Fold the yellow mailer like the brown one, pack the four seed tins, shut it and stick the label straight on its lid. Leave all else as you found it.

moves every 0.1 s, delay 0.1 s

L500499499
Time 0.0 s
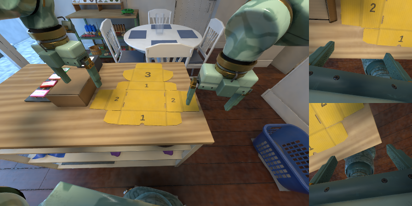C550 R541563300500600499598500480110e605504267 L436556320500600500598500481110e377510280

B501503501
R500499499 B505511505
B510521509
B514530513
B517536516
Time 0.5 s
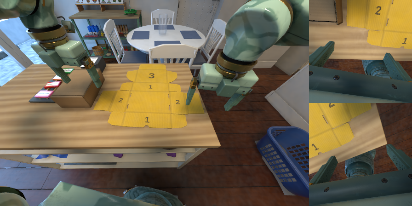C550 R541563300500600499598500480110e606504266 L436555320500600500598500481110e378509280

L499500500 B519539517
B519540517
B518538516
B515532514
B511524511
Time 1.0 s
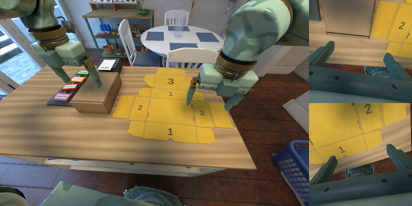C550 R541563300500600499598500480110e607504265 L436556320500600500598500481110e379509279

B507514506
hold
hold
hold
hold
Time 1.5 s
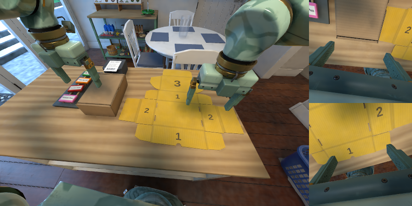C550 R541563300500600499598500480110e604504268 L436556320500600500598500481110e376510280

hold
hold
hold
hold
R498500499500501501500
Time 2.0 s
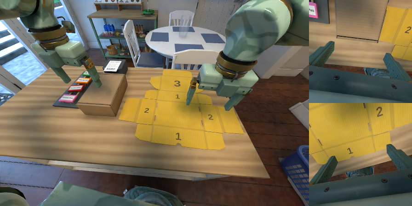C550 R541563300500600499598500480110e605504268 L436556320500600500598500481110e377509280

R496500497499502502500
R494500494497504504500e501500499
R490500492496506507500e502500498
R487499490495508509500e503500497
R484498488493510510500e505504498
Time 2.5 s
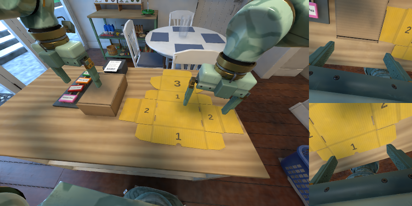C550 R537563298492600495596506473110e605505267 L436556320500600500598500481110e377510280

R481496486491512511500e505504498
R478494484489514513500e505503497
R475491483487517515500e505504497
R472487483485520516500e506504496
R470483484482522517500e506504496
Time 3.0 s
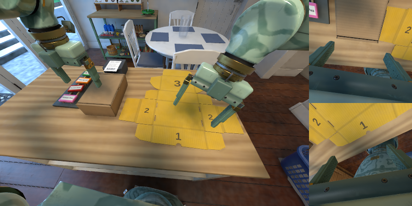C550 R525560290466592482581519445110e608506266 L436556320500600500598500481110e377510280

R469478486479524518500e508507495
R469472488475527519500e509508494
R470467491471529519500e509508495
R471462497468530519500e508506494 Le501498500
R474459503464531519500e508508495
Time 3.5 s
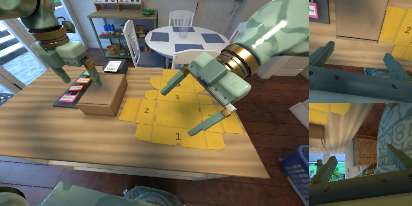C550 R509546284427563473538505408110e611509264 L436556320500600500598500481110e377510280

R479457512460532519500e509508494
R485456519456532519500e509507493
R492458526453531518500e510510493
R499463533450531518500e509509493
R506470540446531519500e509508492
